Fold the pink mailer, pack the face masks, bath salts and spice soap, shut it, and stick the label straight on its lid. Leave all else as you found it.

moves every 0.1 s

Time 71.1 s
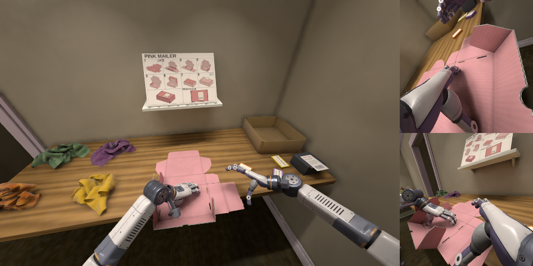C533 R538635345419555479457470585096t515464606i521630607m504630608r487630604l470624585e623605263 L481663339502600502426503433096t515538605i521370607m504369608r488369605l469375583e418633257

R495494521472512508500
R496494522471510505500
R496495522471508503500
R497496522470506502500e499483527 Lm500518508
R497497523469504501500
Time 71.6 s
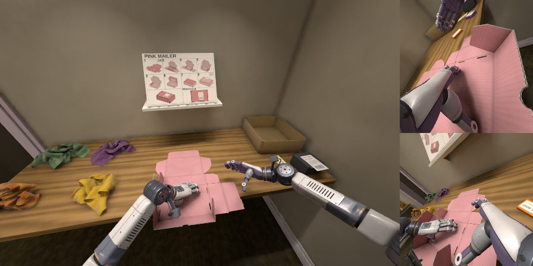C533 R536631354412535468471515595096t515464606i521630607m504630608r487630604l470624585e623598274 L481663339502600502426503433096t515538605i521370607m504369608r488369605l469375583e418633257

R498497523469503501500
R497497523468503500500 L499519497500499501500m500518509
R497498522468502500500 L502519496505499502500
R496497521469502500500 L505519495510499503500t500491507
R496498521469502500500 L505519495513499502500
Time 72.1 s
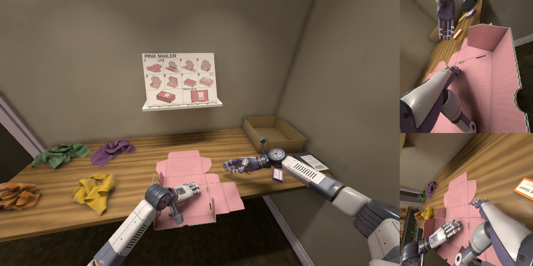C533 R534628363411513457475563573096t515464606i521630607m504630608r487630604l470624585e617596289 L482663338497599513426507433096t511537604i521370607m502373611r488369605l469375583e418635255

R497497522469503500500 L503519496515500501500m502515506
R498498522469503501500 L501520497515500501500t505492508m503513505
R497498521469502501500 L501520497515500501500t507492508m503511504
R497498521468502501500e472494530 L501521497515501501500t509492508m504510504
R497499519474502500500 L500521498513501500500t511492507m504508503
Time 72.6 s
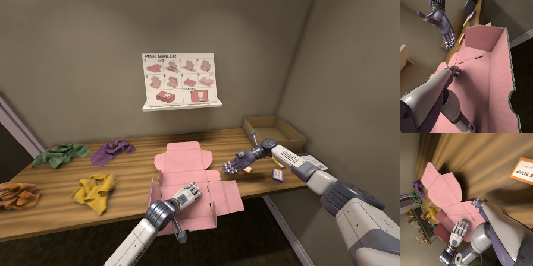C533 R533624373409489461476592530096t515464606i521630607m504630608r487630604l470624585e604595303 L483662338491592539426520436096t508537604i521370607m502375611r488370605l469375583e418638244

R498500512485501500500 Lt513492507m505507503
R499502506 L500520501502501498500t515492507m505506503
R501503504499500500500 L500520502t516492507m505505503
Lt517492507m505504503
Lt518492507m505503503
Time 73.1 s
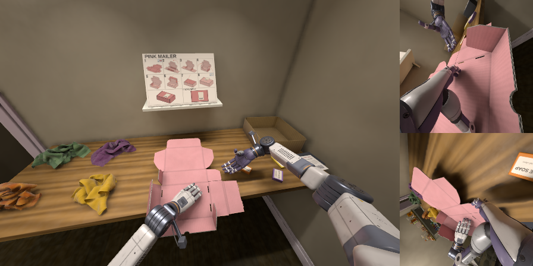C533 R533624374409487462477594523096t515464606i521630607m504630608r487630604l470624585e600594307 L483662338491590544425523438096t509537605i521370607m503375610r488370605l469375583e418639241

Lt519492506m505502502
Lt520492506m506501502
R501504504 Lt520492506m506500502
Lm505499502
Lt520492506m502499502
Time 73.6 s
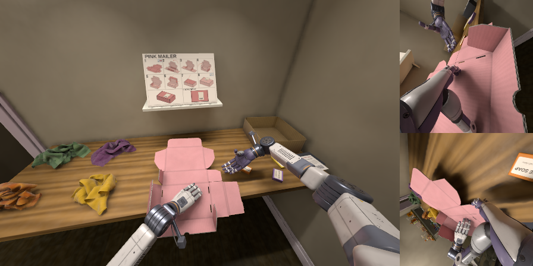C533 R533624374409487462477594523096t515464606i521630607m504630608r487630604l470624585e600594307 L483662338492590544424523439096t511537605i521370607m507372609r488370605l469375583e418639241

R500503504 Lm502499502
Lt521491505m501500502
Lm500501502
R501504504
R501512502 Lm499501502
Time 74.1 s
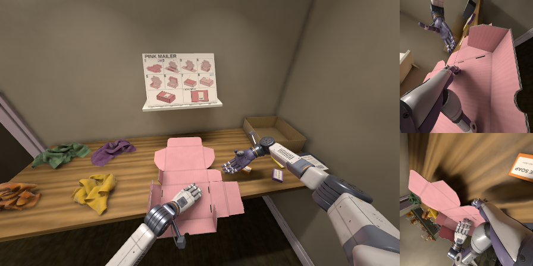C533 R533625374409487462477594523096t515464606i521630607m504630608r487630604l470624585e600594307 L483662338492590544424523439096t512537605i521370607m507368607r488370605l469375584e417639241

R501523499499501500500
R496528496499502500500 Lm498504504
R490525496500502500500 Lt519491505i501500500
R480517498 Lm498506505
R474508499 Lt519491506
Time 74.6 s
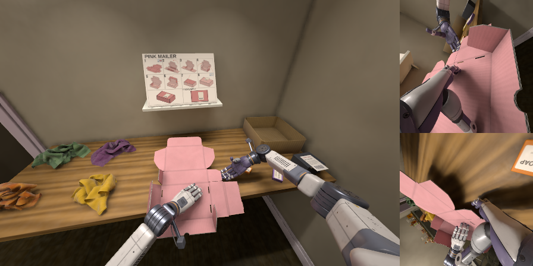C533 R527634372408487464477594524096t515464606i521630607m504630608r487630604l470624585e599599305 L483662338492590544423522440096t512537605i521370607m506367607r488370605l469375584e417639241

R480493497 Lm498507505
R492478494 Li501501501m497507505
R497470492e521486492 Lm497508505
R492469490e519486493 Li500500501
R482474491e511490497 Lt518491506m497509505
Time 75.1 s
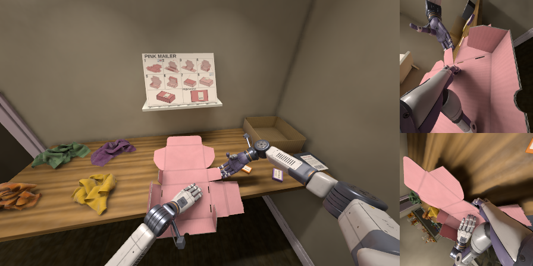C533 R521621366408487464477594524096t515464606i521631606m504631608r487630604l470624585e605595302 L483662338492589544423523440096t512537605i521370607m505367607r488370605l469375584e417638241

R473480493e503494501
R467489497 Li500501500m498510505
R464498501i501498501 Lt518490506
R464508505 Lm498511506
R465515507
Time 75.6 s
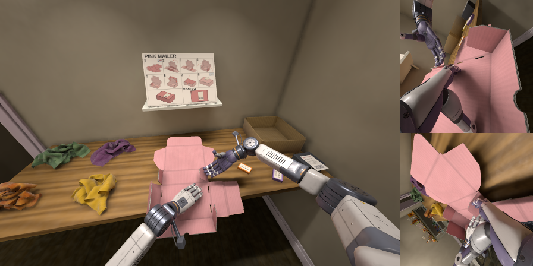C533 R505618364408487464477594524096t515464606i521629607m504631608r487630604l470624585e602595305 L483662338492590544423522440096t511537605i521370607m504367607r488370605l469375584e417638241

R471524509 Lm498512506
R477530511
R486525509
Ri500501500 Lm498512506
R503498501 Lt517490507m499510505
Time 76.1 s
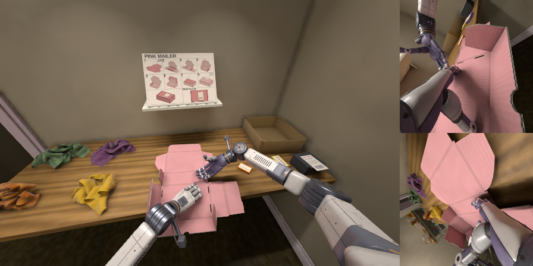C533 R496626366408487464477594524096t515464606i522630607m504629609r487630604l470624585e592600308 L483662337490590542423520439096t511537605i521371607m503371609r488370605l469375584e418639242

R510486497m500503499
R517480496m500503499
R522482498m500502499 Lm500509505
R526487501
R528492503m500499500e517489492
